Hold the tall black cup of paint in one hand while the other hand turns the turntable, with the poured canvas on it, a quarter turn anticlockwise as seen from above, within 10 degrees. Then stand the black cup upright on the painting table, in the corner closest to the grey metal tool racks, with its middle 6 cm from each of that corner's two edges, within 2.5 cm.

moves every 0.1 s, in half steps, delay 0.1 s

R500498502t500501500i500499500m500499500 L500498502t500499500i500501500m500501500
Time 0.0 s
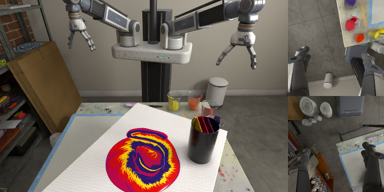C532 R411568493500600499596500471126t500425646i512574647m488574647e422517513 L603576440500600499404500530126t500575645i512426647m488426647e595523462

R504502498498500498500t500509500i500491500m500491500 L496498496498500500500t500495500i500505500m500505500
R508506494496502496500t500512500i500488500m500488500 L489498489494500500500i500505500m500505500
R517516483491506490500t500511500i500489500m500489500 L476498473490498503500t500495500i500505500m500505500
R528526470487510485500t500508499i500491499m500491499 L461498456484496503500t500498501i500502501m500502501
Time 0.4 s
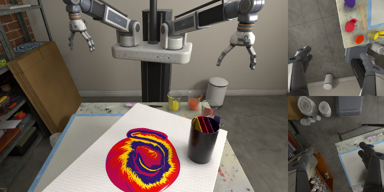C532 R412569491502600498595498470112t500435646i512564647m488564647e422518513 L602576438500600497404501529123t500571646i512431647m488431647e594523462

R542536458481512479500t500506500i500496500m500496500 L448498437476496505500t500490503i500507502m500507502
R549540451477514475500t500502500i500501500m500501500 L436498425470496506500t500498501i500502501m500502501
R553544449474516473500t500502502i500495501m500495501 L431498420468494508500t500493501i500506501m500506501
R553546447474518471500t500499500i500498500m500498500 L429500418468494506500t500489501i500509501m500509501
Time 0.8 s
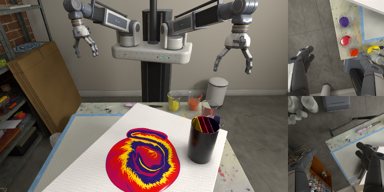C532 R421577482516597484591479463101t500441646i512559647m488559647e423524513 L591576424496598481404502526113t500565648i512435648m488435648e587524459

R553548447474516471500t500504500i500496500m500496500 L429500416468494506500t500501499i500499499m500499499
R553548447474516471500t500514500i500490500m500490500 L429500416466496506500t500507498i500495498m500495498
R553548447472516471500t500502500i500499500m500499500 L429498416466496508500
R555548445472518473500t500497499i500503499m500503499 L431500416466494508500
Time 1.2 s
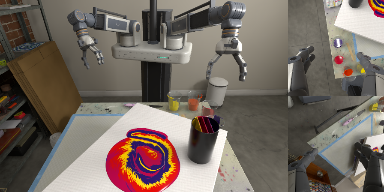C532 R434588469533587463578453459085t500449647i512551647m488551647e425540514 L575577405493590458402502522115t500566646i512435647m488435647e575528454

R557548445472518473500 L431500416466494508500
R557548445474516471500 L429500416466494506500
R557548447474516471500 L429500416466496506500
R557548445474516471500 L429500416466496506500
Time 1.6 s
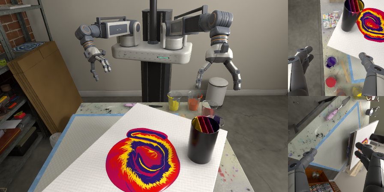C532 R444596459542574447564435460097t500442646i512557646m488557646e429551514 L562577389491580441402502518118t500568646i512434647m488434647e567532450

R557548445472516473500 L431500418468494506500
R555550445472516473500 L436500421470494506500
R555550447474518473500 L444500431472496506500
R557548445474518471500 L455500444476498505500
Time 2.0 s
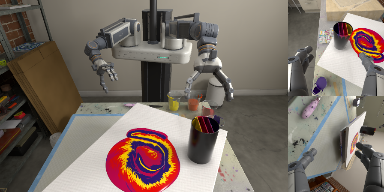C532 R455606447547554431545417467098t500442645i512557646m488557646e435567513 L549577372490566426401501514118t500568646i512434647m488434647e556539443

R559548443474516471500 L468498462484498503500
R559550441472516473500 L479498475490498503500
R559548441474516473500 L489498489494500502500
R559544443476516473500
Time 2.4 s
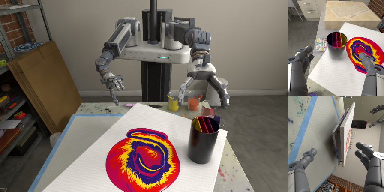C532 R467616435547532418525406478098t500442645i512557646m488557646e443585509 L543577364490558419401500512118t500568646i512434647m488434647e550544438

R551536447481514475500 L500496502498500500500
R542530456483512479500
R530522468487510485500
R519514481493506490500
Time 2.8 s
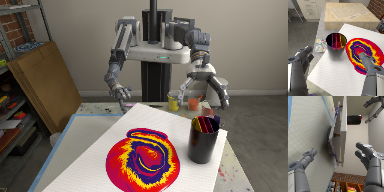C532 R476623425543514411507401488098t500442645i512557646m488557646e453602502 L542577364490557419401500512118t500568646i512434647m488434647e549545438

R510506491496504496500
hold
L498496502
R500496502
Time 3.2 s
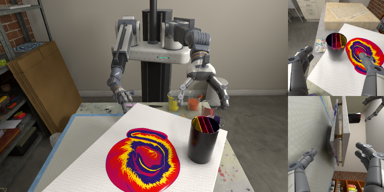C532 R478625423541510409504401491098t500442645i512557646m488557646e456606500 L543577364490557419401500512118t500568646i512434647m488434647e549545438

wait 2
L500496504
R500494502 L500494504
R500492504 L500494504
L500494504
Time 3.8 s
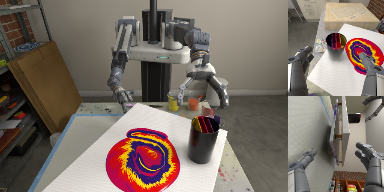C532 R478624423541510409505401491098t500442645i512557646m488557646e456606500 L542577364490557419401500512118t500568646i512434647m488434647e549545438

hold
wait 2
R506498494t500507500i500494500m500494500 L500502498t500495500i500505500m500505500
R511496483 L499510490
R522496467i500494500m500494500 L497522478t500495500i500505500m500505500
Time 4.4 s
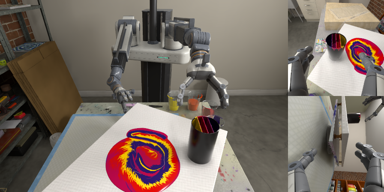C532 R479624422541510409505401491096t500443645i512556646m488556646e456606500 L542577364490557419401500512116t500568646i512434647m488434647e549545438

R528494456t500502500i500494500m500494500 L496532466i500505500m500505500
R527496454i500494500m500494500 L496542456t500498500i500505500m500505500
R524494463t500501500i500494500m500494500 L495548452t500498500i500505500m500505500
R517496475500500498500t500502500i500494500m500494500 L493544454t500497500i500505500m500505500
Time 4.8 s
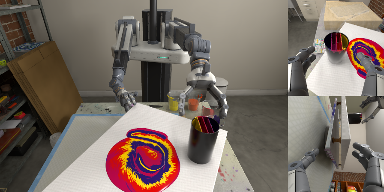C532 R484624414541510409505401491083t500448645i512548646m488548646e460606492 L542583357490557419401500512104t500562646i512441647m488441647e549550432

R511496485t500504500i500494500m500494500 L494538460t500497500i500505500m500505500
R506496494t500504500i500494500m500494500 L496530468t500496499i500505500m500505500
Rt500504500i500495500m500495500 L499524476i500505500m500505500
Rt500504500i500495500m500495500 L499514486t500496500i500505500m500505500
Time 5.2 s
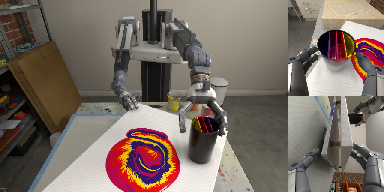C532 R486624410541510409504401490073t500451645i512542646m488542646e462606488 L541592348490557419401500512095t500559646i512447647m488447647e548557423

Rt500504500i500495500m500495500 L500506492t500496500i500505500m500505500
Rt500504500i500495500m500495500 Lt500495500i500505500m500505500
Rt500505500i500495500m500495500 L500498500t500496500i500505500m500505500
Rt500505500i500495500m500495500 Lt500496500i500505500m500505500
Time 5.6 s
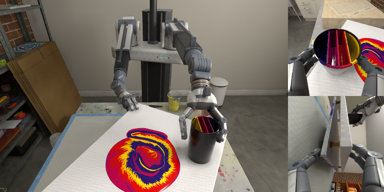C532 R486624410541510409504401491063t500456645i512537646m488537646e462606488 L540595346490557419401500512085t500554645i512452646m488452646e548559421

Rt500505500i500501500m500501500 Lt500496500i500505500m500505500
Rt500505500 Lt500495500i500505500m500505500
Rt500505500i500501500m500501500 Lt500495500i500505500m500500501
Rt500505500 Lt500496500i500505500m500499500
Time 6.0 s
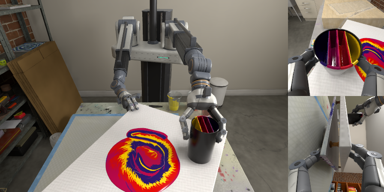C532 R486624410541510409504401491057t500462645i512536646m488536646e462606488 L541595346490557419401500512075t500549645i512458646m488457646e548560420

Rt500505500 Lt500498500i500502500m500503500
Rt500502500i500498500m500498500 Lt500492500i500507500m500508499
Rt500506499i500494500m500494500 Lt500486499i500512499m500513499
Rt500511498i500489499m500489499 Lt500483499i500513499m500513499
Rt500515496i500487498m500487498 Lt500482499i500514499m500514499
Li500514498
Rt500517496i500487498m500487498
L500490504
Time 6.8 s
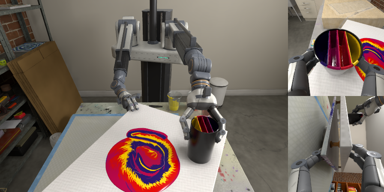C532 R486624410541510409504401491052t500466645i512535646m488535646e462606488 L540595346490557419401500512070t500546645i512460647m488458647e548560420

L500480504
L500464502
L500450502
L500442504
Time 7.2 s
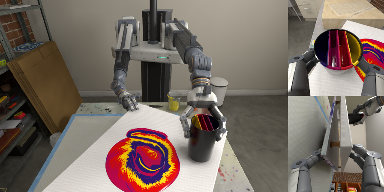C532 R486624410541510409503400491052t500466645i512535646m488535646e462606488 L541592346490557419401500512070t500547645i512460647m488458647e548557421

L498442504
L498454502
L498470502
L500486502
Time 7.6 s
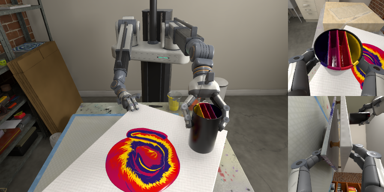C532 R486624410541510409503400491052t500466645i512535646m488535646e462606488 L540582346490557419401500512070t500547645i512460647m488458647e548549421

hold
hold
L500494504
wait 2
R498498504
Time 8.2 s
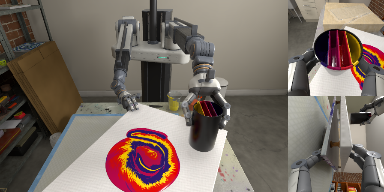C532 R486624410541510409503400491052t500466645i512535646m488535646e462606488 L541581346490557419401500512070t500547645i512460647m488458647e548548421

L500494504
hold
R500498504
hold
hold
hold
Rt500516497
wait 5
R494498502t500513497i500488498m500488498
R486498501t500510498i500491499m500491499
R474498497t500508499i500493499m500493499
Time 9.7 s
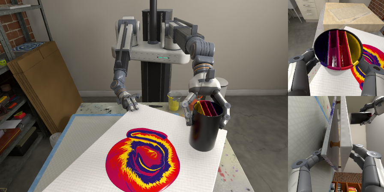C532 R486624410541510409504400491052t500466646i512535647m488535647e462606488 L541581346490557419401500512070t500547645i512460647m488458647e548548421

R462498496t500506499i500494499m500494499
R447498491502500502500t500505499i500495499m500495499
R435498486t500504499
R425496478t500503499i500496499m500495499
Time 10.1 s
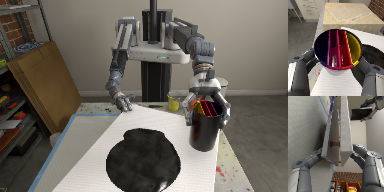C532 R477624408541511410504401490053t500466646i512536646m488536647e456606487 L541581346490557419401500512070t500547645i512460647m488458647e548548421

R420496470i500496500m500496499
R418498463t500502500
R422498458
R425498454i500496500m500496500
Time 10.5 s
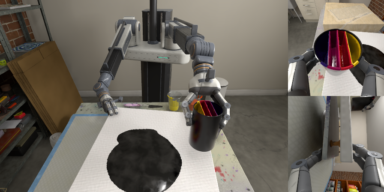C532 R462624401541511410504401490054t500465646i512537646m488537647e443607481 L541581346490557419401500512070t500547645i512460647m488458647e548548421

R431498452
R441498453
R452498457
R464498464
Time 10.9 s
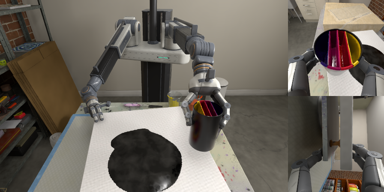C532 R448624390541511410504401490054t500465646i512537646m488537647e429608468 L541581346490557419401500512070t500547646i512460647m488458647e548548421

R470498472
R481498481
R489496491i500496500
R496498498
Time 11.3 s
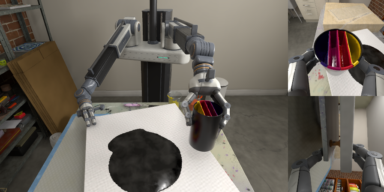C532 R443624385541511409504401490054t500465646i512537646m488537647e425608463 L541581346490557419401500512070t500547645i512460647m488458647e548548421

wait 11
Rt500501500i500498500m500498500
Rt500499500i500499500m500499500
Rt500498500i500502500m500502500
Rt500497500i500503500m500503500
Rt500496500i500504500m500504500
Rt500490500i500507500m500507500
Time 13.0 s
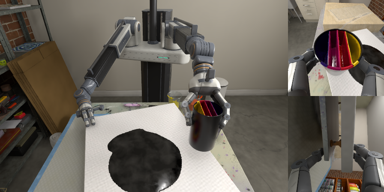C532 R443624385541511409504401490059t500464646i512540647m488540647e425608463 L541581346490557419401500512070t500547645i512460647m488458647e548548421

Rt500483500i500517500m500516500
Rt500481500i500517500m500516500
Ri500511499m500511499
Ri500504499
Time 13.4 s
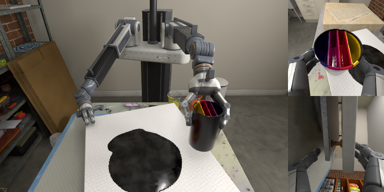C532 R443624385541511409504401490087t500449646i512553647m488553648e425608463 L541581346490557419401500512070t500547645i512460647m488458647e548548421

hold
hold
R500496502
hold
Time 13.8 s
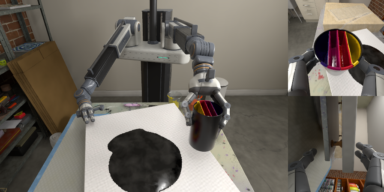C532 R443624385541511409504401490098t500442646i512557646m488557646e425608463 L541581346490557419401500512070t500547645i512460647m488458647e548548421

R500496506
R501496516
R504496534
R505496554
R510496566500498500500
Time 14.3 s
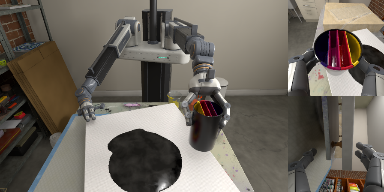C532 R444624389541511409504401490098t500442646i512557646m488557646e425608466 L541581346490557419401500512070t500547646i512460647m488458647e548548421

R514496571
R526496567500496500500
R542494562500494500500
R565494552500490500500
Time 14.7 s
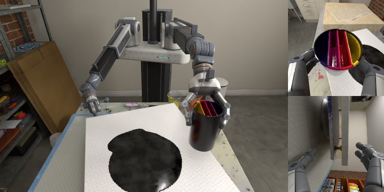C532 R447624403543511410505401490098t500442646i512557646m488557646e428607479 L541581346490557419401500512070t500547645i512460647m488458647e548548421

R585494547500488500500
R600494540500486500500
R610496536500486500500
R614498532500484500500
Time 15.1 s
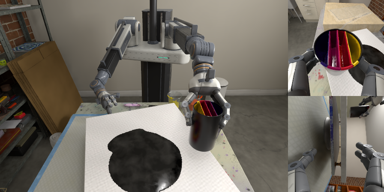C532 R465623412550511414505401490098t500442646i512557646m488557646e438606486 L541581346490557419401500512070t500547645i512460647m488458647e548548421

R614498530500484500500
R612498530500484500500
R610500528500484500500
R598500525498486500500
